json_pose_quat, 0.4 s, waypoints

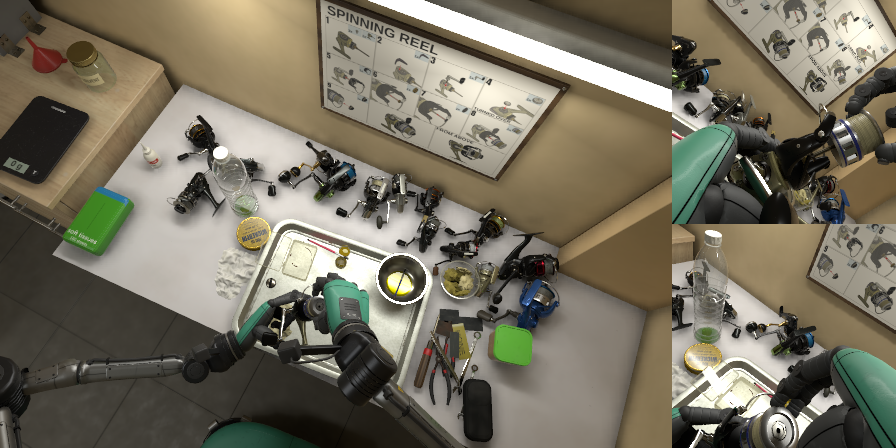R 525 -3 267, -4 34 -94, 96 26 5, 33, tips 15 22 124, 24 70 125, 6 70 125, -10 43 56, -22 42 51. L 497 15 173, 20 -98 -5, -98 -20 -1, 75, tips 15 -1 125, 23 -94 125, 5 -88 125, -10 -43 55, -22 -42 51. Base. Camera 399 -78 1039, 34 12 -93, 35 -94 0
{"right": {"position": [0.525, -0.003, 0.267], "rotation": [0.120, -0.595, -0.785, -0.126], "gripper": 0.033, "thumb": [0.015, 0.022, 0.124], "index": [0.024, 0.070, 0.125], "middle": [0.006, 0.070, 0.125], "ring": [-0.010, 0.043, 0.056], "little": [-0.022, 0.042, 0.051]}, "left": {"position": [0.497, 0.015, 0.173], "rotation": [0.433, 0.560, -0.461, 0.536], "gripper": 0.075, "thumb": [0.015, -0.001, 0.125], "index": [0.023, -0.094, 0.125], "middle": [0.005, -0.088, 0.125], "ring": [-0.010, -0.043, 0.055], "little": [-0.022, -0.042, 0.051]}, "base": [0.000, 0.000, 0.000]}

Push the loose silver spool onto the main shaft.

{"right": {"position": [0.524, -0.002, 0.263], "gripper": 0.018, "thumb": [0.016, 0.039, 0.120], "index": [0.024, 0.063, 0.124], "middle": [0.006, 0.062, 0.122], "little": [-0.021, 0.041, 0.052]}, "left": {"position": [0.497, 0.015, 0.174], "rotation": [0.431, 0.560, -0.461, 0.537], "gripper": 0.060, "thumb": [0.018, -0.040, 0.121], "index": [0.021, -0.065, 0.124], "middle": [0.005, -0.080, 0.125], "ring": [-0.010, -0.043, 0.056], "little": [-0.021, -0.042, 0.051]}}
